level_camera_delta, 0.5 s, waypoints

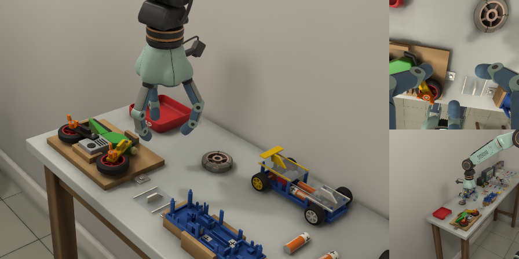R -33 446 803, 0 100 1, 38 1 -93, 62, tips 0 -39 146, 34 20 146, -34 19 147. Base. Camera 1325, 2 49 87, 100 -5 0

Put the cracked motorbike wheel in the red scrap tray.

R596526526500536499500t500499500i500500500m500500500 B500500500
